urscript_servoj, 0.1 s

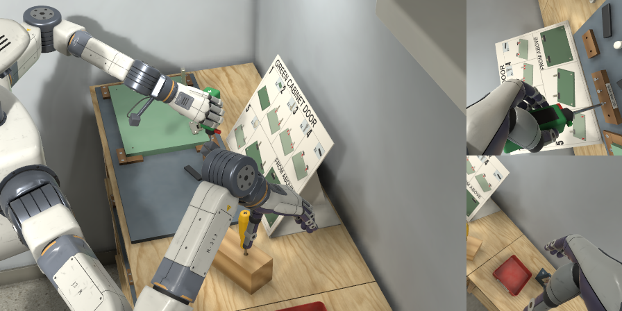R joints 9 83 27 115 84 -92 22, 435 -448 345, 0 0 -100, 100 0 0, 96, tips 15 -12 123, 21 106 124, 4 106 125, -13 107 122, -28 104 102. L joints 91 47 -98 114 40 -49 1, 615 132 186, 66 29 -69, -35 93 6, 36, tips 17 -20 124, 20 -71 126, 4 -70 126, -13 -68 122, -28 -67 109. Torso joints 698. Base. Camera -156 -1297 1328, 40 68 -61, 86 -51 0
servoj([0.1642, 1.4532, 0.4725, 2.0071, 1.4713, -1.6043, 0.3805]) # right
rq_move(0) # right
set_thumb([0.015, -0.012, 0.123]) # right
set_index([0.021, 0.106, 0.124]) # right
set_middle([0.004, 0.106, 0.125]) # right
set_ring([-0.013, 0.107, 0.122]) # right
set_little([-0.028, 0.104, 0.102]) # right
servoj([1.5820, 0.8205, -1.7107, 1.9877, 0.6962, -0.8509, 0.0205]) # left
rq_move(160) # left
set_thumb([0.017, -0.020, 0.124]) # left
set_index([0.020, -0.071, 0.126]) # left
set_middle([0.004, -0.070, 0.126]) # left
set_ring([-0.013, -0.068, 0.122]) # left
set_little([-0.028, -0.067, 0.109]) # left
set_torso([0.698])
set_base([0.000, 0.000, 0.0000])

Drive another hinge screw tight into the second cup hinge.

servoj([0.1645, 1.4501, 0.4751, 2.0083, 1.4699, -1.6075, 0.3799]) # right
servoj([1.5789, 0.8213, -1.7102, 1.9918, 0.6899, -0.8529, 0.0244]) # left
rq_move(200) # left
set_thumb([0.015, -0.052, 0.114]) # left
set_index([0.020, -0.053, 0.121]) # left
set_middle([0.004, -0.062, 0.123]) # left
set_ring([-0.012, -0.064, 0.121]) # left
set_little([-0.028, -0.066, 0.109]) # left
set_base([0.000, 0.000, -0.0002])
